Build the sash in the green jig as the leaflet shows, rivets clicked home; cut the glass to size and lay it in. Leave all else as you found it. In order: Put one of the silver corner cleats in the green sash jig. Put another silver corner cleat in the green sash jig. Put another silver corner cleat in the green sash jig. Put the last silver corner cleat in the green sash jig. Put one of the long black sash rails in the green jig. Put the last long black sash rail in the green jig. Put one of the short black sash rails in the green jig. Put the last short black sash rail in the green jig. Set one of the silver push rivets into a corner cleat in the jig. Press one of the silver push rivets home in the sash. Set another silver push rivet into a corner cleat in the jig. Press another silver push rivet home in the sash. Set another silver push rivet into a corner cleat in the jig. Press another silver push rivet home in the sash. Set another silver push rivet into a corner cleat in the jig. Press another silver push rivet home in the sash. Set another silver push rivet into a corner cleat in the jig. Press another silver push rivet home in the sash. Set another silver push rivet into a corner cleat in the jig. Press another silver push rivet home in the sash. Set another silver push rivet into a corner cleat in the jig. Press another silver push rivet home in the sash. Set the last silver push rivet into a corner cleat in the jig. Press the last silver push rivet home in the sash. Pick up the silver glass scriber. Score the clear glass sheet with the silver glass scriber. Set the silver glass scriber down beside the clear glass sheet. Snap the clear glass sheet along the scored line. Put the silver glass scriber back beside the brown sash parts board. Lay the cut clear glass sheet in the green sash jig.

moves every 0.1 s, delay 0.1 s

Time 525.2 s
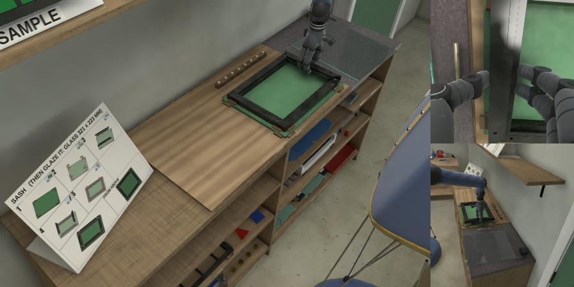C546 R601760614500600500432500427033t500473676i515528678m485528678e699633595

Re499501500
hold
hold
hold
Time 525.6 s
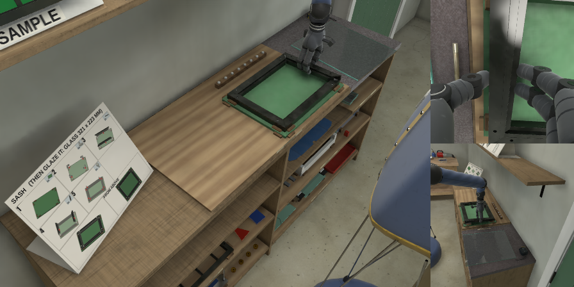C546 R601761614501600500432500427032t500473676i515528677m485528678e698633595

R500497499
R499496499
hold
R500498499
R500500499
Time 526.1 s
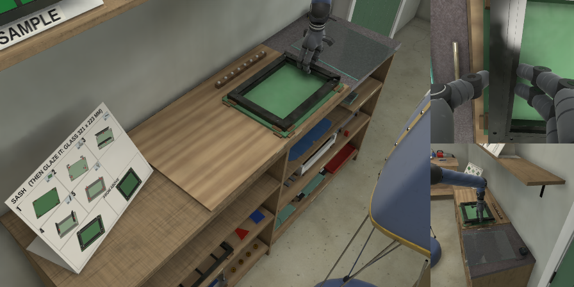C546 R601760614500600500432500427033t500473676i515528678m485528678e698633595

R500501499
R500502498
R500502498
hold
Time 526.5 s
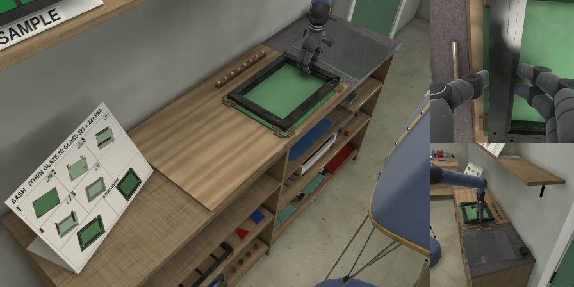C546 R601761614500600500432500427033t500473676i515528678m485528678e698633595

R501499499
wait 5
R501497499
hold
hold
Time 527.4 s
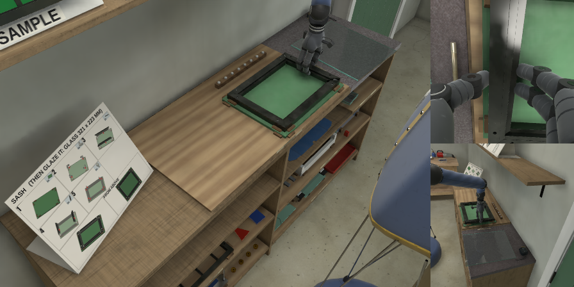C546 R601762614500600500432500427032t500473676i515528678m485528678e698634595

hold
R500501499
R500503499
R500504498
R501503498
